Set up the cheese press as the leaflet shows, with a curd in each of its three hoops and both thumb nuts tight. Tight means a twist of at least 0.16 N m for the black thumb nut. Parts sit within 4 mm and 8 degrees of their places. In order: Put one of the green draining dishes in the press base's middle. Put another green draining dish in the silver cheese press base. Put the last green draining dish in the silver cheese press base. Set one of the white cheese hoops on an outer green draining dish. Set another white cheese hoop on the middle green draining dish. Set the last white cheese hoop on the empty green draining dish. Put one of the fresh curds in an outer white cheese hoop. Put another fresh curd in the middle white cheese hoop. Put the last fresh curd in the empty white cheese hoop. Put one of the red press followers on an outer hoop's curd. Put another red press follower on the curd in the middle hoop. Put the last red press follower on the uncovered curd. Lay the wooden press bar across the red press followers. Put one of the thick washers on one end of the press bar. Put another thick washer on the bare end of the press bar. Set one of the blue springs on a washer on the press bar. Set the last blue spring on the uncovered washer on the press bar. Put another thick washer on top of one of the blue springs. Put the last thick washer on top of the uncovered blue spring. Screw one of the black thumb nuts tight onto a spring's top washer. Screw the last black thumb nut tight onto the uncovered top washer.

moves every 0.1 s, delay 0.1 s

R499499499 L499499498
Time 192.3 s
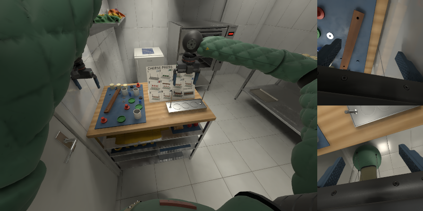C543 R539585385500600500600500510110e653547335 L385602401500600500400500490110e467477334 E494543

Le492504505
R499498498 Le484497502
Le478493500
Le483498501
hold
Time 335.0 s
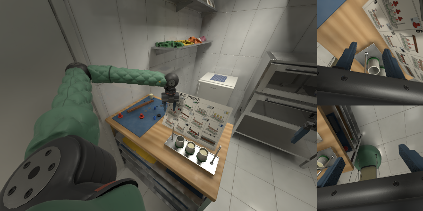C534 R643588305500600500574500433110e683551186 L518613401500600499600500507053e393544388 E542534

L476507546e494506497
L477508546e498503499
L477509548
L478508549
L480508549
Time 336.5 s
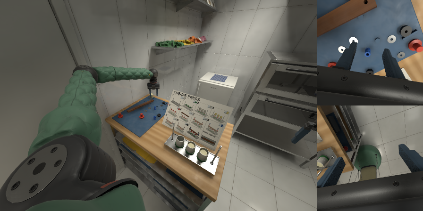C534 R643588305500600500574500433110e683551186 L488629481500600499600500507053e401548392 E542534

L489507552
L489507551
L489507549e560513519
L490507546e565517518
L493504534e559518515
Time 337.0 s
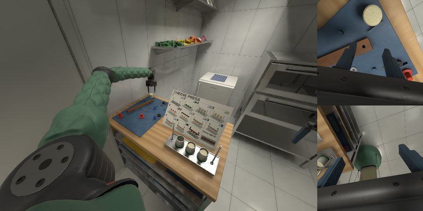C534 R643587304500600500574500433110e683551185 L482634509500600499600500507053e421552400 E542534

L496503521
L498500510
hold
hold
hold
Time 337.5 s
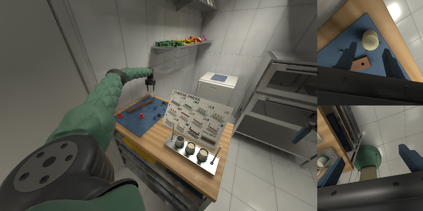C534 R642588304500600500574500433110e683551185 L479636520500600500600500507053e434556402 E542534

L501507497
L501517497
L500523496
L499523497500500500493
L499517497
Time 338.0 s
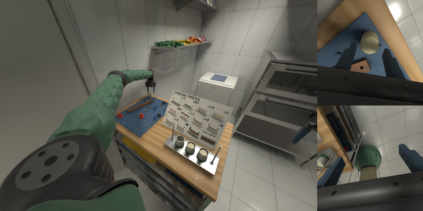C534 R643588304500600500574500433110e683551185 L479643520500600500600500507053e436559403 E542534

L499511497
L500504497
hold
hold
hold
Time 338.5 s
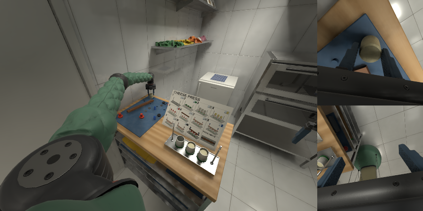C534 R643587304500600500574500433110e683551185 L479649520500600500600500507046e437562403 E542534

hold
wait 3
L500495496
hold
L500496496
hold
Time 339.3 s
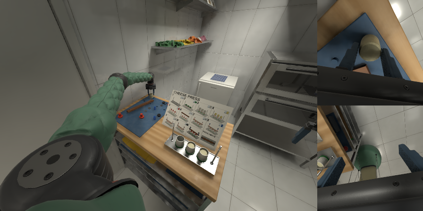C534 R642588304500600500574500433110e683551185 L479649520500600500600500507046e436562403 E542534

hold
L499498498500500500497
L499497498500500500496
hold
L500497497
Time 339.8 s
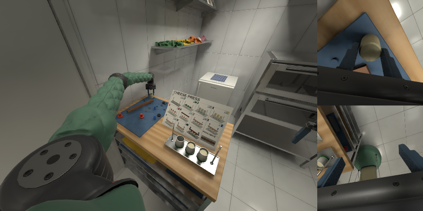C534 R643588304500600500574500433110e683551185 L479649520500600500600500507042e436562403 E542534

hold
L500497497500500500497
L499497498500500500496
hold
hold
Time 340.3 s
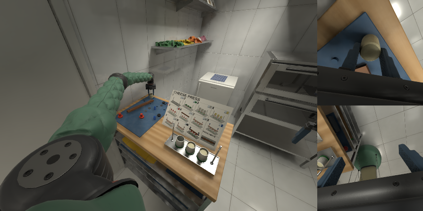C534 R642588304500600500574500433110e683551185 L479649520500600500600500507040e436562403 E542534

L500497497
hold
hold
L500492498
L500487497
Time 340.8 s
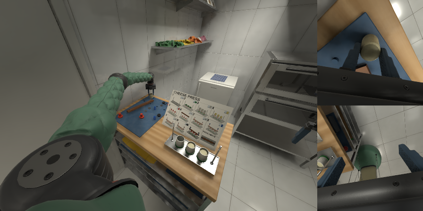C534 R642588304500600500574500433110e683551185 L479649520500600500600500507039e436562403 E542534

L500481496
L501477493
L504475485
L507475476
L510479467
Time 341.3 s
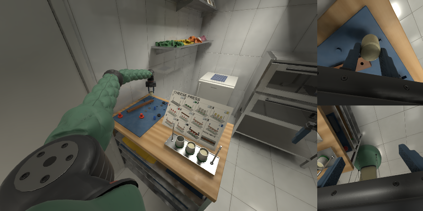C534 R642588304500600500574500433110e683551185 L480640516500600500600500507039e430557402 E542534

L514482460
L515485456e480489494
L516485454
L516485454
L516485455
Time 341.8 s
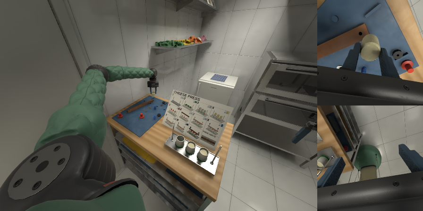C534 R643587304500600500574500433110e683551185 L488631495500600500600500507039e412549397 E542534

L515486455
L515486455
L516485454
L516485454e494496497
L516485454e495494497
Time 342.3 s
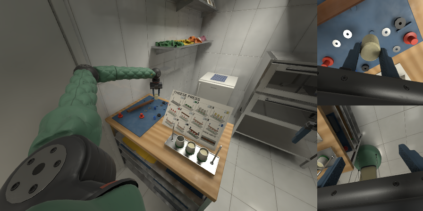C534 R643587305500600500574500433110e683551186 L496625472500600500600500507039e400547392 E542534

L516485454
L516485454
L516486454
L515486455
L516485455
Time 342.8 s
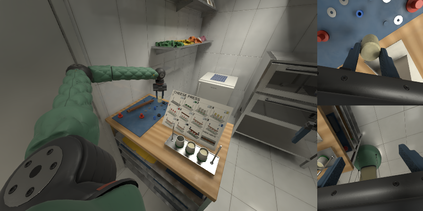C534 R643587305500600500574500433110e683551186 L504618449500600500600500507039e393546388 E542534

L516485454e505493502
L516486453
L516485454
L516486455
L516485455
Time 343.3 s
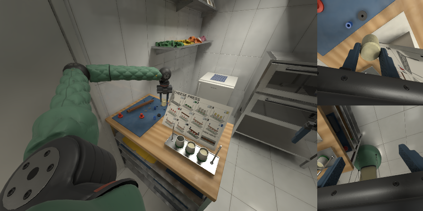C534 R643587305500600500574500433110e683551186 L512611426500600500600500507039e391544387 E542534

L515486455
L515485455500500500500e513491506
L516485455e515489507
L516485455e518490508
L515486455e518491508
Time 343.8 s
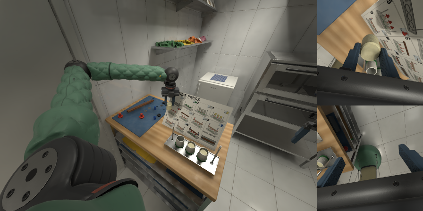C534 R643588305500600500574500433110e683551186 L521605403500600500600500507039e394541388 E542534

L515486455e521491509
L516486454e523487509
L516486454
L515486455
L516489454
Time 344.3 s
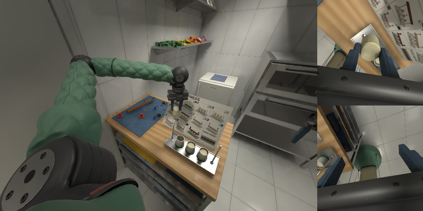C534 R643587305500600500574500433110e683551187 L529598380500600500600500507039e402535392 E542534

L516496454
L513511461
L510526468e530500510
L506536481e523506509
L502539491e517512507
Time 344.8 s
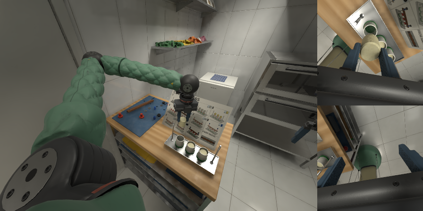C534 R643588305500600500574500433110e683551187 L535604360500600500600500507039e414532396 E542534

L499535497
L499529498
L499522499
L499516499
L500508499
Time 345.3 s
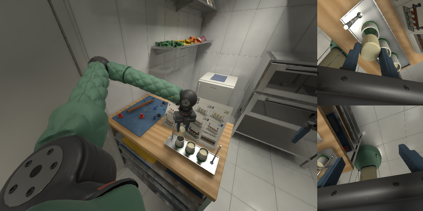C534 R642587305500600500574500433110e683551186 L536621359500600500600500507039e419538398 E542534

hold
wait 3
L499499499
L499500500
hold
hold
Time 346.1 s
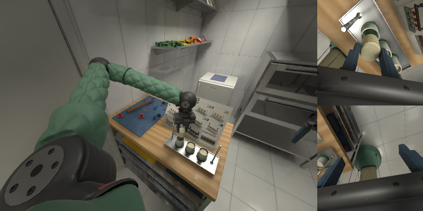C534 R642587305500600500574500433110e683551187 L536622359500600500600500507039e419540399 E542534

hold
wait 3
L499506499
L499513499e508504503
L499515499e509504503
L500511499
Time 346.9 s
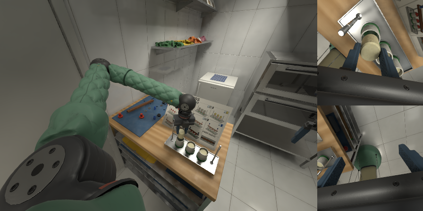C534 R642588305500600500574500433110e683551187 L535627360500600500600500507039e419541399 E542534

L500508499
L500504499
L499504499
L499505498
L500505499
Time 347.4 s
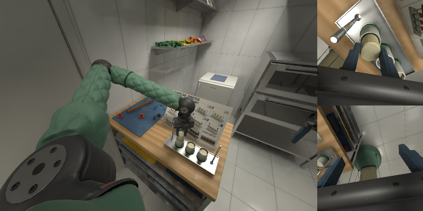C534 R642588305500600500574500433110e683551187 L535631359500600500600500507039e420542399 E542534

L500506499
L500510499
L499513499
L499512499
L499508499
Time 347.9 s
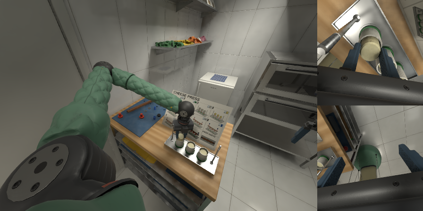C534 R642588305500600500574500433110e683551187 L535637359500600500600500507039e421545400 E542534

hold
hold
hold
L500499499500500500515
L500499499
hold
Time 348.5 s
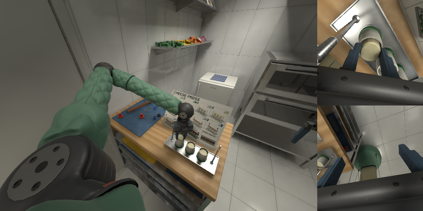C534 R642588305500600500574500433110e683551187 L536638359500600500600500507045e422546400 E542534

hold
hold
hold
L499485499500500500483e503492500
L499470499e501486498
L500456499e498483497
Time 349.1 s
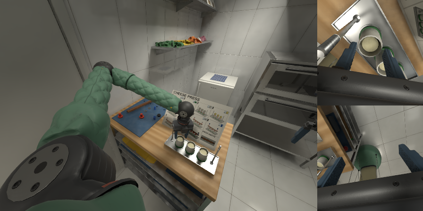C534 R642588305500600500574500433110e683551186 L535635359500600500600500507054e421545400 E542534

L499449499e496483496
L497444502e491481495
L492449506e488484493
L482461517
L471477528
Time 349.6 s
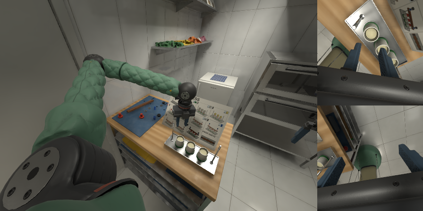C534 R642588305500600500574500433110e683551187 L533609362500600500600500507037e414535397 E542534

L463496535
L461510536e459518483
L463517536e465518484
L463518536e467519483
L463518536e467517482
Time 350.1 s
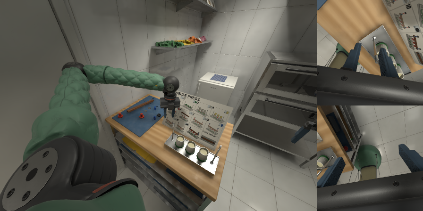C534 R643588305500600500574500433110e683552187 L515611380500600499600500507037e391543387 E542534

L463518535e471516482
L464517535
L463518535
L463517535
L464516534
